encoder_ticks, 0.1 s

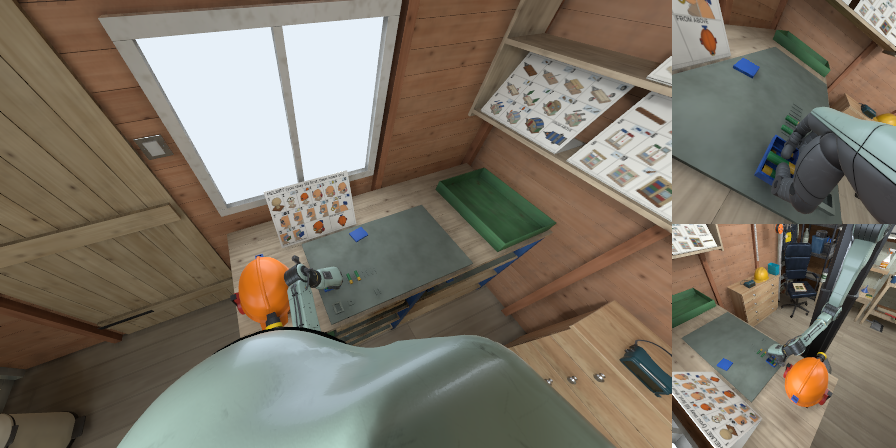R joints 20 1 88 -37 -84 89, 438 -260 43, 5 -2 -100, -27 -96 0, 2, tips 22 40 129, 25 68 131, 8 54 76, -13 51 67. Torso joints 787. Base. Head -36 52. Camera 91 -44 981, 50 -36 -78, -59 -81 0
2278,2057,3051,1628,1096,3057,2,22,40,129,25,68,131,8,54,76,-13,51,67,787,0,0,2048,1640,2636

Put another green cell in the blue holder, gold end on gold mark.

2280,2053,3051,1631,1105,3062,0,23,46,127,26,64,129,8,54,76,-13,51,67,787,0,0,2048,1642,2636
